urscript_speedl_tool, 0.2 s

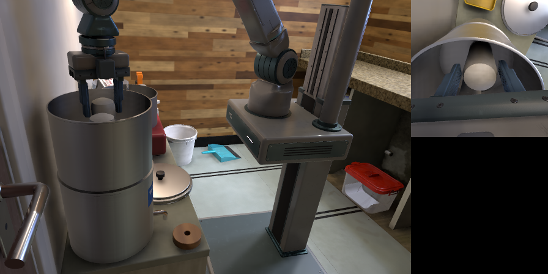R -208 237 595, -1 100 -1, 80 2 59, 58. Camera 1252, 3 44 90, 100 -7 0

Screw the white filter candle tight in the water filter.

speedl(in_tool([0.004, 0.000, 0.001, 0.00, 0.01, 0.51]), a=5)
rq_move(213)
